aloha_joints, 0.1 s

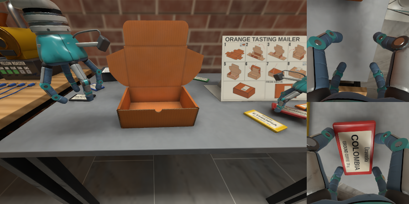R joints 38 67 -39 75 76 -84 102, 471 -523 813, -1 -1 -100, -3 -100 1, 91, tips 0 -55 123, 43 0 123, 0 50 123, -49 0 123. L joints 61 50 -52 115 80 -98 124, 407 188 921, 1 -4 -100, -62 -78 3, 69, tips 0 42 123, 41 0 123, 0 -41 123, -42 0 123. Torso joints 432. Base. Head 0 33. Camera 166 0 1045, 84 0 -54, 0 -100 0
[1.066, 0.880, -0.915, 2.013, 1.393, -1.718, 2.161, 0.55, 0.000, 0.042, 0.123, 0.041, 0.000, 0.123, 0.000, -0.041, 0.123, -0.042, 0.000, 0.123, 0.666, 1.173, -0.685, 1.309, 1.318, -1.460, 1.780, 0.72, 0.000, -0.055, 0.123, 0.043, 0.000, 0.123, 0.000, 0.050, 0.123, -0.049, 0.000, 0.123, 0.432, 0.000, 0.000, 0.000, 0.001, 0.574]

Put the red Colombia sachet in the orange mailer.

[1.066, 0.880, -0.916, 2.013, 1.393, -1.717, 2.161, 0.56, 0.000, 0.041, 0.123, 0.042, 0.000, 0.123, 0.000, -0.042, 0.123, -0.042, 0.000, 0.123, 0.703, 1.222, -0.654, 1.355, 1.356, -1.537, 1.797, 0.57, 0.000, -0.044, 0.123, 0.034, 0.000, 0.122, 0.000, 0.038, 0.122, -0.037, 0.000, 0.122, 0.433, 0.000, 0.000, 0.000, -0.001, 0.574]
